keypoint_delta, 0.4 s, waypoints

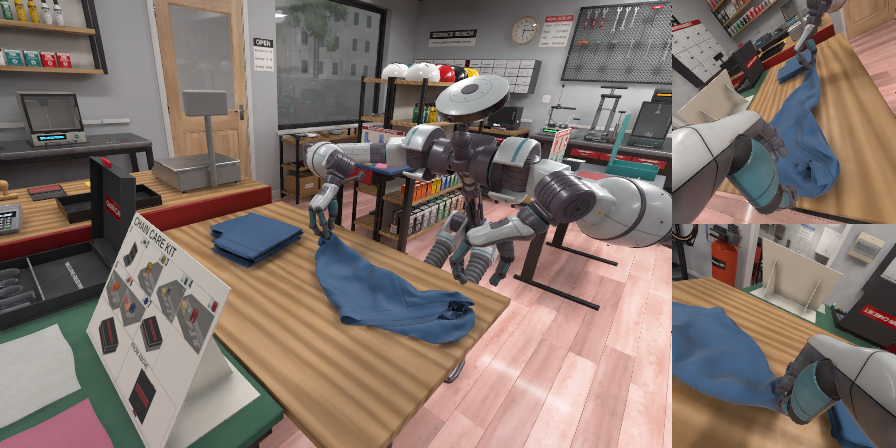R -13 495 1073, 12 98 -13, -70 -1 -72, 0, tips 19 43 153, 31 60 154, 6 61 154. L 362 421 702, 0 100 0, 97 0 -25, 50, tips 21 -23 153, 29 -93 154, 6 -93 155. Base. Camera 572, 2 39 92, 100 -5 0

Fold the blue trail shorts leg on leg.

R500501499532500534467499467t502477500i499533500m499527501 L497500499518497506492501500t500507500i500494500m500494500 B500500500
